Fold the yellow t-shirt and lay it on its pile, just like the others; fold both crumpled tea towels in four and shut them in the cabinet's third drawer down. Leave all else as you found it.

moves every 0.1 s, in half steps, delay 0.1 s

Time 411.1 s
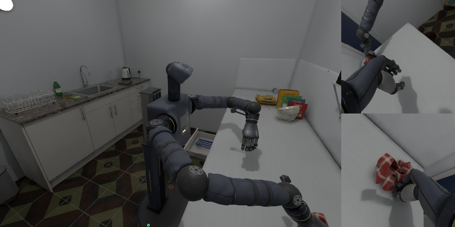C524 R617656325503600499591497459000t515536626i521551626m503551626r488549622l472548610e515590330 L601630426500600500541500591029t515475624i521432625m504432625r487431622l472430609e616600523

R498508499t504534485
hold
R501508498
hold
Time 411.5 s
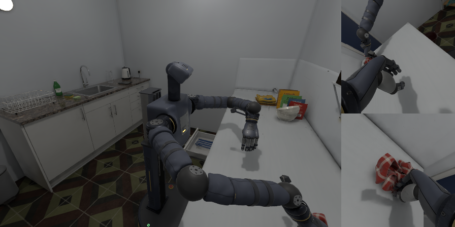C524 R617656325503600499591497459000t515537625i522551626m502552626r488547622l472548610e515590330 L601630426500600500541500591029t515475624i521432625m504432625r487431622l472430609e616600523

R501508498
R501508498
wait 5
R497492503500500500500
R490476507
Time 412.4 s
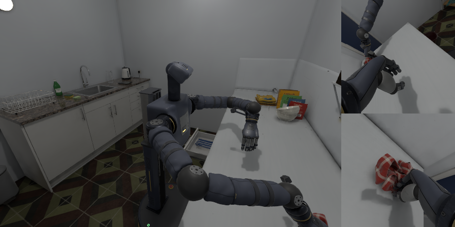C524 R617656325502600499591497459000t515537625i522551626m502552626r488547621l472548610e515590330 L601630426500600500541500591029t515475624i521432625m504432625r487431622l472430609e616600523

R490464508499498497500
R489458510e485478495
R490458508499498497500e486478496
R490460508499498497500e482478496
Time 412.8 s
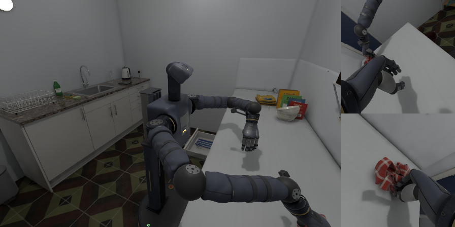C524 R615649326504600498591496460000t515537625i522551626m502552626r488547621l472548610e512587329 L602630426500600500541500591029t515475624i521432625m504432625r487431622l472430609e616600523

R489462510e482484496
R490460508499498497500
R491458509
R490462508
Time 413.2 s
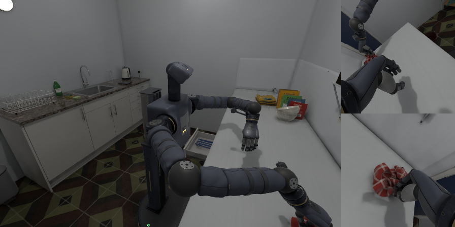C524 R613640328506600497592493461000t515537625i522551626m502552626r488547621l472548610e507583328 L602630426500600500541500591029t515475624i521432625m504432625r487431622l472430609e616600523

R493478506500498500500
hold
R500500500
hold
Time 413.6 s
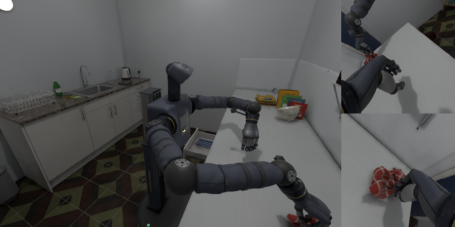C524 R612636329506600497592493462000t515537625i522551626m502552626r488547621l472548610e506582328 L602630426500600500541500591029t515475624i521432625m504432625r487431622l472430609e616600523

hold
hold
hold
R499474508500496496500 L505498509
R497446516499494493500 L510494518
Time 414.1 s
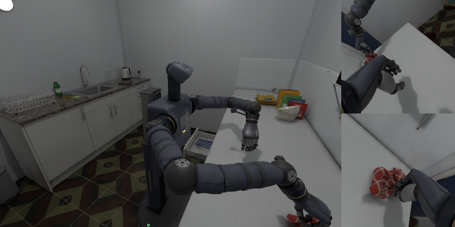C524 R612635329506600497592493462000t515537625i522551626m501552626r488547621l472548610e506582328 L602630426500600500541500591029t515475624i521432625m504432625r487431622l472430609e616600524

R495434520497492492500 L512492523
R495434522499492493500e485478500 L511492525500498500500
R495438522499492493500e487478501 L512494523
R496438523500492491500e488478501 L512496521
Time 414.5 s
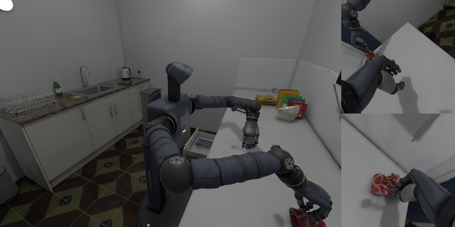C524 R611623333512599497594488467000t515537625i522551626m501552626r488547621l472548610e503579328 L604628430500600500540500592029t515475624i521432625m504432625r487431622l472430609e615600527

R496438524500490491500 L514496522
R495438526499490493500 L514494522
R494440528499492493500 L512494521500498500500
R496440529499492493500 L512494521
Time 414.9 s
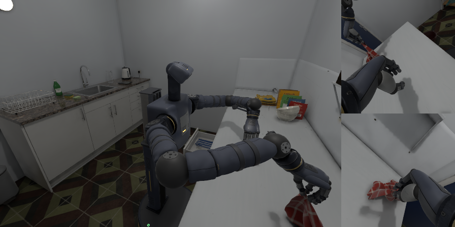C524 R610608339519598497595481474000t515537625i522551626m501552626r488547621l472548610e500574328 L607627435500600500540500592029t515475624i521432625m504432625r487431622l472430609e613600532

R495442531499492493500 L514496522
R496444533500492491500 L514496522
R495444535500490491500e494482504 L512496521
R494446537499490493500e493476506 L515496520500498500500
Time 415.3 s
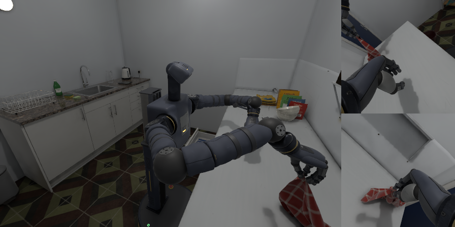C524 R610596346525597497595475480000t515537625i522551626m501552626r488547621l472548610e499571328 L610626440500600500539500592029t515475624i521432625m504432625r487431622l472430609e612599536

R495446540499492493500 L515496520
R496448542499492493500 L514496522
R496450544500492491500 L514496522
R495452546500492491500 L515498520
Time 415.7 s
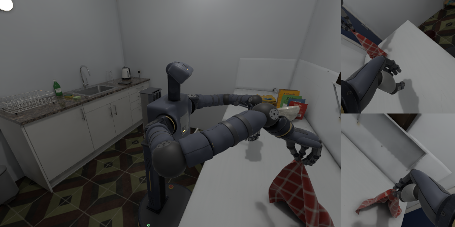C524 R609584355530595498594470487000t515537625i522551626m501552626r488547621l472548610e499566330 L613625444500600500538500592029t515475624i521432625m504432625r487431622l472430609e611599540

R496454549499490493500 L515498520500498500500
R495456550499490493500 L515496520
R495458550500492491500 L515496520
R496462553500492491500 L515498520
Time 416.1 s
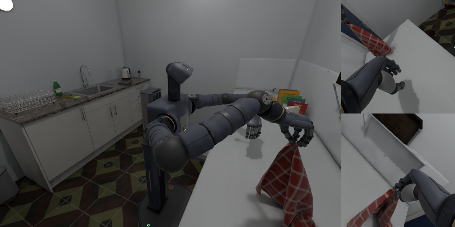C524 R608574365536593500593464493000t515537625i522551626m501552626r488547621l472548610e500563331 L617625449499600500538500593029t515475624i521432625m504432625r487431622l472430609e609599543

R495464555499492493500e508476512 L515498520
R495466555499492493500 L515498520501498498500
R496466557497490492500 L517498521
R495470559498490490500 L518500519e493490515
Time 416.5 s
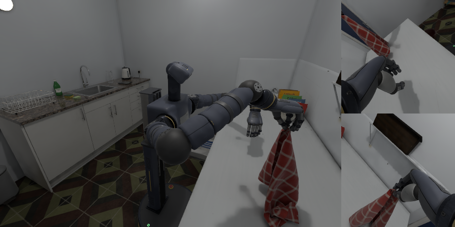C524 R607566377542591501591458499000t515537625i522552626m501552626r488547621l472548610e502559334 L620624453500600500537500593029t515475624i521432625m504432625r487431622l472430609e608599546

R495472559500492491500 L516500518e494490513
R495476555501492494500 L514498517e494500508
R497486536500494496500 L510498511e498502505
hold
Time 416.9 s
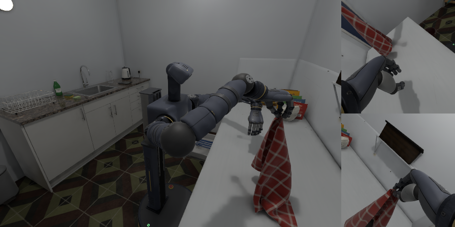C524 R607561388546589503589454505000t515537625i522552626m501552626r488547621l472548610e504555336 L623624456500600500537500593029t515475624i521432625m504432625r487431622l472430609e607598547

hold
hold
hold
hold
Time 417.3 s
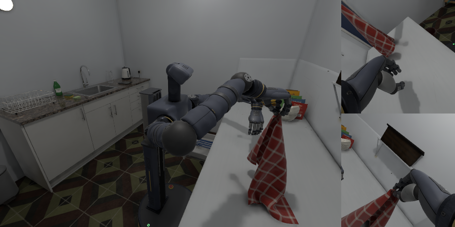C524 R607561390547588503588453506000t515537625i522552626m501552626r488547621l472548610e505556336 L624624457500600500537500593029t515475624i521432625m504432625r487431622l472430609e607598548

hold
R500500500
hold
hold
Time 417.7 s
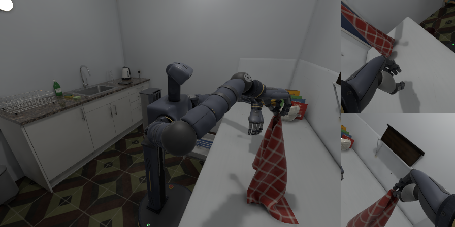C524 R607561390547588503588453506000t515537625i522552626m501552626r488547621l472548610e505556336 L624624457500600500537500593029t515475624i521432625m504432625r487431622l472430609e607598548

hold
hold
hold
hold
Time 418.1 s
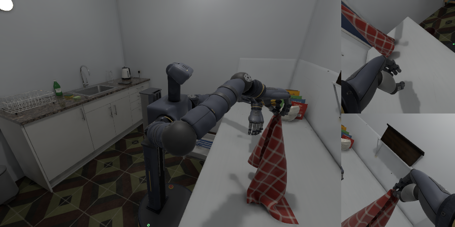C524 R607561390547588503588453506000t515537625i522552626m501552626r488547621l472548610e505556336 L624624457500600500537500593029t515475624i521432625m504432625r487431622l472430609e607598548

hold
hold
hold
hold
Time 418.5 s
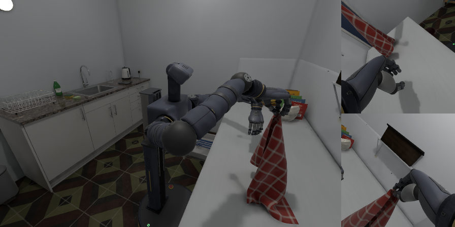C524 R607561390547588503588453506000t515537625i522552626m501552626r488547621l472548610e505556336 L624624457500600500537500593029t515475624i521432625m504432625r487431622l472430609e607598548

hold
hold
hold
hold
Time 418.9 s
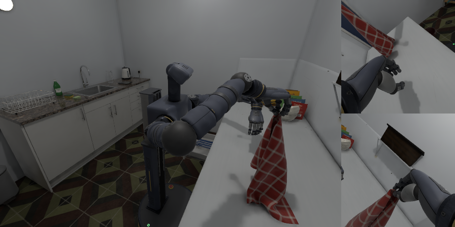C524 R607561390547588503588453506000t515537625i522552626m501552626r488547621l472548610e505556336 L624624457500600500537500593029t515475624i521432625m504432625r487431622l472430609e607598548

hold
hold
hold
hold
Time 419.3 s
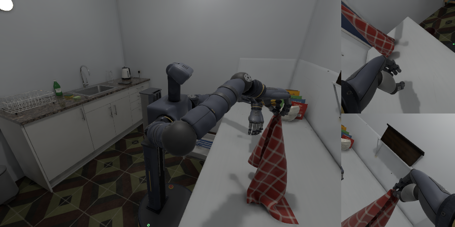C524 R607561390547588503588453506000t515537625i522552626m501552626r488547621l472548610e505556336 L624624457500600500537500593029t515475624i521432625m504432625r487431622l472430609e607598548

hold
hold
hold
hold
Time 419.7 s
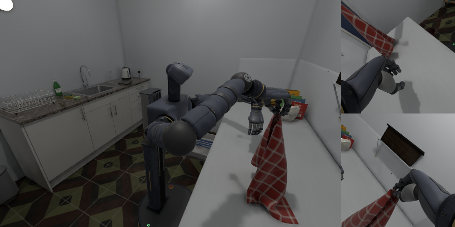C524 R607561390547588503588453506000t515537625i522552626m501552626r488547621l472548610e505556336 L624624457500600500537500593029t515475624i521432625m504432625r487431622l472430609e607598548

hold
hold
hold
hold
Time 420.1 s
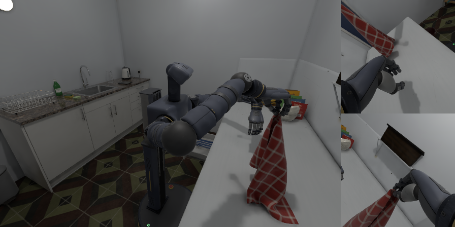C524 R607561390547588503588453506000t515537625i522552626m501552626r488547621l472548610e505556336 L624624457500600500537500593029t515475624i521432625m504432625r487431622l472430609e607598548

hold
hold
hold
hold
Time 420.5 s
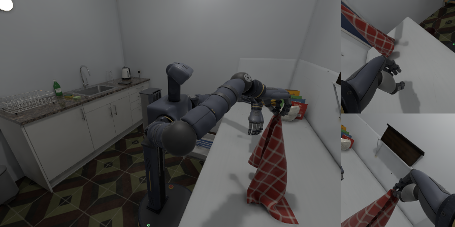C524 R607561390547588503588453506000t515537625i522552626m501552626r488547621l472548610e505556336 L624624457500600500537500593029t515475624i521432625m504432625r487431622l472430609e607598548

hold
hold
hold
hold
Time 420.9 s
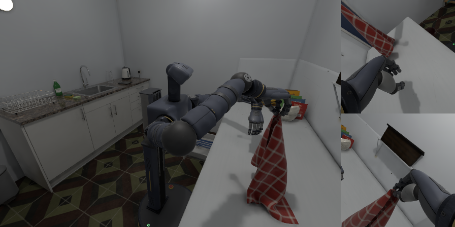C524 R607561390547588503588453506000t515537625i522552626m501552626r488547621l472548610e505556336 L624624457500600500537500593029t515475624i521432625m504432625r487431622l472430609e607598548

hold
hold
hold
hold
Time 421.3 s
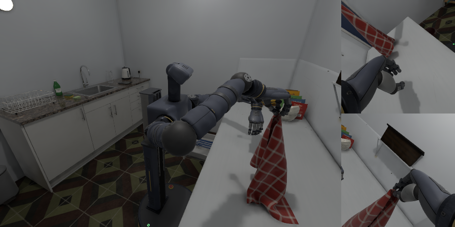C524 R607561390547588503588453506000t515537625i522552626m501552626r488547621l472548610e505556336 L624624457500600500537500593029t515475624i521432625m504432625r487431622l472430609e607598548

hold
hold
hold
hold
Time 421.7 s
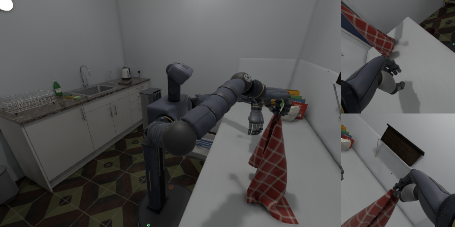C524 R607561390547588503588453506000t515537625i522552626m501552626r488547621l472548610e505556336 L624624457500600500537500593029t515475624i521432625m504432625r487431622l472430609e607598548

hold
hold
hold
hold
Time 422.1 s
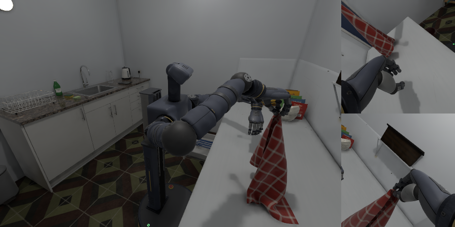C524 R607561390547588503588453506000t515537625i522552626m501552626r488547621l472548610e505556336 L624624457500600500537500593029t515475624i521432625m504432625r487431622l472430609e607598548

hold
hold
hold
hold
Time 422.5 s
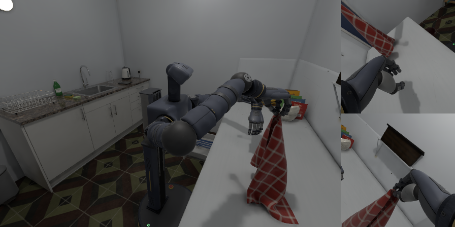C524 R607561390547588503588453506000t515537625i522552626m501552626r488547621l472548610e505556336 L624624457500600500537500593029t515475624i521432625m504432625r487431622l472430609e607598548

hold
hold
hold
hold
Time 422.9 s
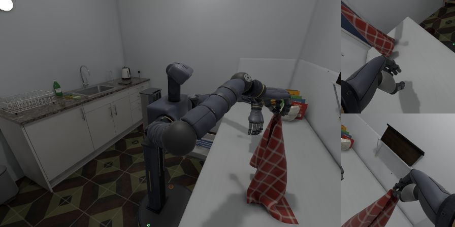C524 R607561390547588503588453506000t515537625i522552626m501552626r488547621l472548610e505556336 L624624457500600500537500593029t515475624i521432625m504432625r487431622l472430609e607598548

hold
hold
hold
hold
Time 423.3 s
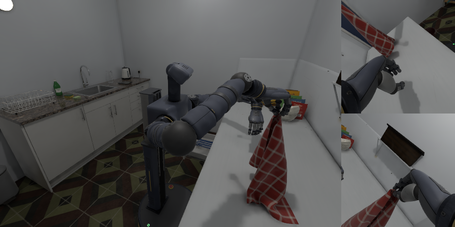C524 R607561390547588503588453506000t515537625i522552626m501552626r488547621l472548610e505556336 L624624457500600500537500593029t515475624i521432625m504432625r487431622l472430609e607598548

hold
hold
hold
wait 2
R508482510499490497500
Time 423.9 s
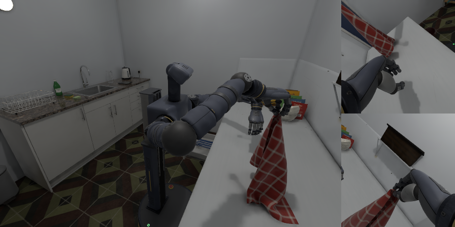C524 R607561390547588503588453506000t515537625i522552626m501552626r488547621l472548610e505556336 L624624457500600500537500593029t515475624i521432625m504432625r487431622l472430609e607598548

R517464521499478493500
R522458525498474490500
R522460525498474490500
R520460524498472490500
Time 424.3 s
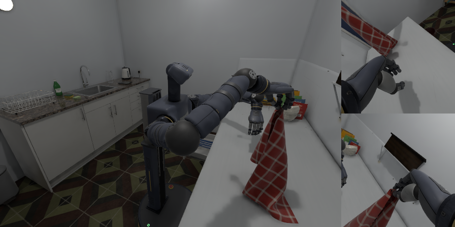C524 R610554394550586509584449519000t515537625i522552626m501552626r488547621l472548610e509557338 L624624457500600500537500593029t515475624i521432625m504432625r487431622l472430609e607598548

R520460524500472491500
R521458522500474491500
R522460523498474490500
R522460525498474490500
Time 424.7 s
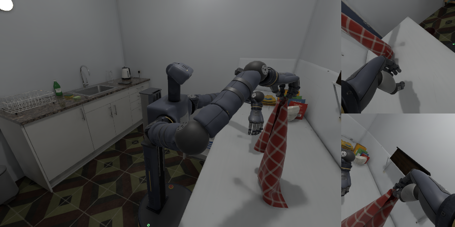C524 R615545400553583519575444536000t515537625i522552626m501552626r488547621l472548610e517558340 L624624457500600500537500593029t515475624i521432625m504432625r487431622l472430609e607598548

R522460525500474491500e539502520
R521458522500472491500e541500525
R521460522498472490500
R522460523498474490500
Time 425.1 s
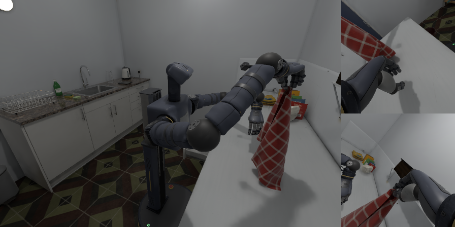C524 R620536405553580529562440551000t515537625i522552626m501552626r488547621l472548610e526558345 L624624457500600500537500593029t515475624i521432625m504432625r487431622l472430609e607598548

R521462521497474492500
R511480505498474495500
R499498487498476499500
R496508474497478501500
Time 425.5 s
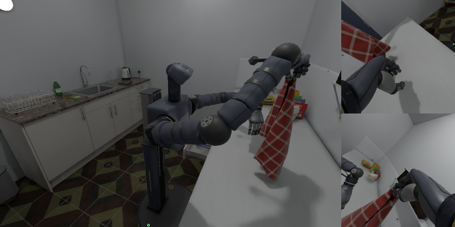C524 R623530408550578538548439562000t515538625i522552626m501552626r488547621l472548610e535560351 L624624457500600500537500593029t515475624i521432625m504432625r487431622l472430609e607598547

R493510471497480501500
R487522466497486503500
R479530458494492504500
R475534454494496504500
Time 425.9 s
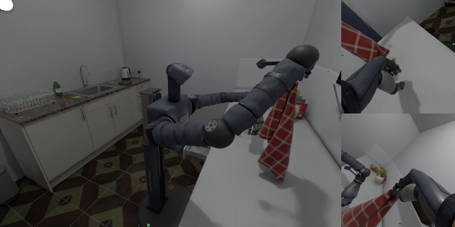C524 R621534401544580542541441570000t515538625i522552626m501552627r488547621l472548610e536564350 L624624457500600500537500593029t515475624i521432625m504432625r487431622l472430609e607598547

R474536451496498505500e471518467
R474536451496498505500 L498500499
R473536453496496505500
R474536455493496506500
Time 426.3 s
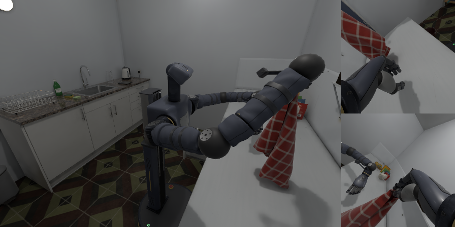C524 R615541391541582540541445572000t515538625i522552626m501552627r488547621l472548610e530568343 L624624457500600500537500593029t515475624i521432625m504432625r487431622l472430609e607598548

R477536454493496506500
R475536454496496505500
R473536453496498505500
R474536451493498506500
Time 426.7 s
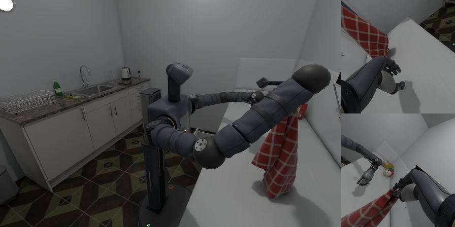C524 R610550381537585538541449576000t515538625i522552626m501552627r488547621l472548610e525573338 L624624457500600500537500593029t515475624i521432625m504432625r487431622l472430609e607598548

R475534454493496506500
R477536454496496505500e475512482
R477536454496496505500
R473536453494496504500
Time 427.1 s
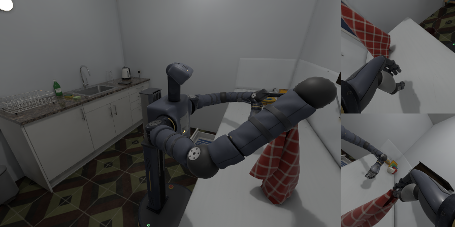C524 R604558370533588535541453578000t515538625i522552626m501552627r488547621l472548610e520576334 L624624457500600500537500593029t515475624i521432625m504432625r487431622l472430609e607598548

R473536453494498504500
R475536454495498506500
R475536454495496506500
R477536454494496504500
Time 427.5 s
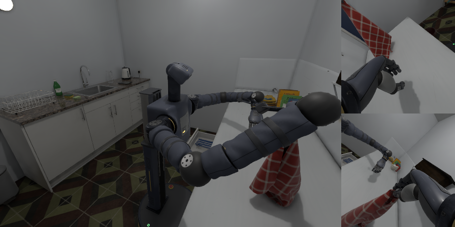C524 R599565361530590532541457581000t515538625i522552626m501552627r488547621l472548610e517579332 L624624457500600500537500593029t515475624i521432625m504432625r487431622l472430609e607598548

R475534454494496504500
R475534454496496505500
R475536454496498505500e478504490
R475536454493498506500e477502492
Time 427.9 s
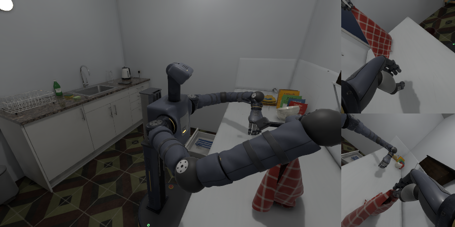C524 R593574350526592530540462584000t515538625i522552626m501552627r488547621l472548610e512583330 L624624457500600500537500593029t515475624i521432625m504432625r487431622l472430609e607598548

R475532458493496506500
R485520474
hold
R500500500
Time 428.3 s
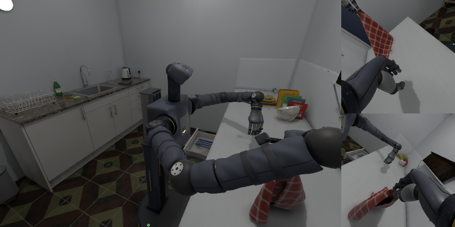C524 R589579342523594527539466586000t515538625i522552626m501552627r488547621l472548610e510584329 L624624457500600500537500593029t515475624i521432625m504432625r487431622l472430609e607598548

hold
hold
hold
hold
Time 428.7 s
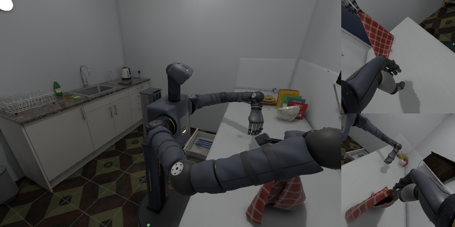C524 R589579343522594527539466586000t515538625i522552626m501552627r488547621l472548610e510584329 L624624457500600500537500593029t515475624i521432625m504432625r487431622l472430609e607598548

hold
hold
hold
hold
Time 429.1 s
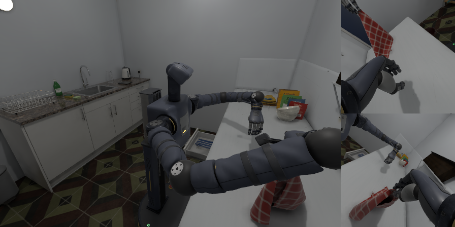C524 R589579343522594527539466586000t515538625i522552626m501552627r488547621l472548610e510584329 L624624457500600500537500593029t515475624i521432625m504432625r487431622l472430609e607598548

hold
hold
hold
hold
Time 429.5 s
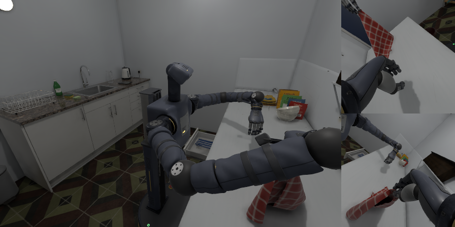C524 R589579343522594527539466586000t515538625i522552626m501552627r488547621l472548610e510584329 L624624457500600500537500593029t515475624i521432625m504432625r487431622l472430609e607598548

hold
hold
hold
hold
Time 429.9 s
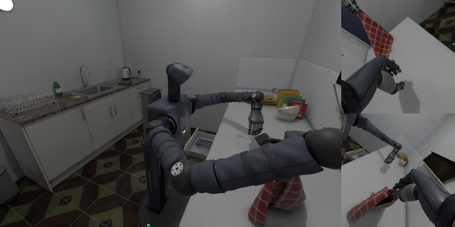C524 R589579343522594527539466586000t515538625i522552626m501552627r488547621l472548610e510584329 L624624457500600500537500593029t515475624i521432625m504432625r487431622l472430609e607598548

hold
hold
hold
hold
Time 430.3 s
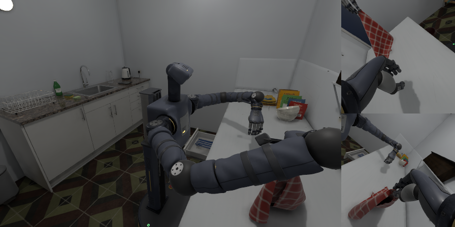C524 R589579343522594527539466586000t515538625i522552626m501552627r488547621l472548610e510584329 L624624457500600500537500593029t515475624i521432625m504432625r487431622l472430609e607598548

hold
hold
hold
hold
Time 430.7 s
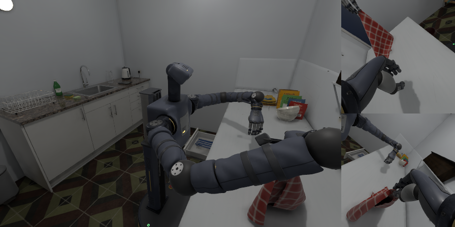C524 R589579343522594527539466586000t515538625i522552626m501552627r488547621l472548610e510584329 L624624457500600500537500593029t515475624i521432625m504432625r487431622l472430609e607598548

L502500495500498500500
L512502459500494500500
L522506422500490500500
L528508403498488499500
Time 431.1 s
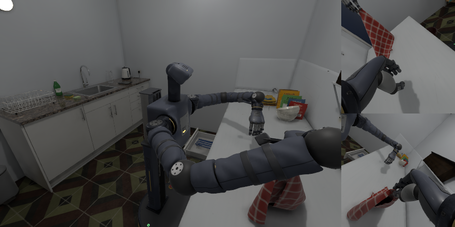C524 R589579343522594527539466586000t515538625i522552626m501552627r488547621l472548610e510584329 L625624454500600500535500594029t515475624i521432625m504432625r487431622l472430609e608598545

L530510399498486499500
L528514403498486499500
L529516406498486499500e520500417
L529520406498486499500e515498417
